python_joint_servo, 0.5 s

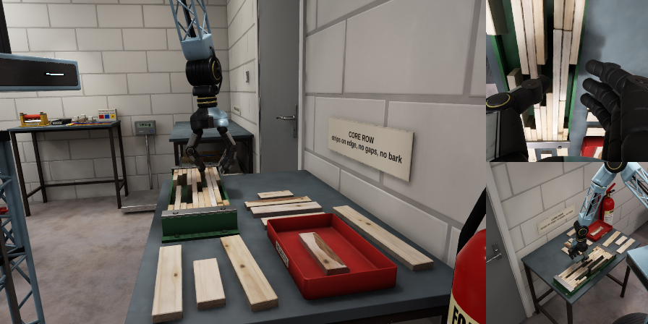R joints -27 51 16 116 -49 17 58, 498 379 111, 4 3 -100, 89 45 5, 50, tips 0 -38 176, 30 36 178, 0 35 178, -30 35 178. Torso joints 709. Camera 855 -524 336, -27 94 -22, 96 27 -3
arm.servo_j([-0.474, 0.887, 0.287, 2.026, -0.861, 0.295, 1.017])
arm.gripper.move(0.050)
arm.move_thumb(0.000, -0.038, 0.176)
arm.move_index(0.030, 0.036, 0.178)
arm.move_middle(0.000, 0.035, 0.178)
arm.move_ring(-0.030, 0.035, 0.178)
torso.move(0.709)

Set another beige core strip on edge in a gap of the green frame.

arm.servo_j([-0.477, 0.931, 0.257, 1.897, -0.713, 0.354, 1.219])
arm.gripper.move(0.051)
arm.move_middle(0.000, 0.036, 0.178)
arm.move_ring(-0.030, 0.036, 0.178)
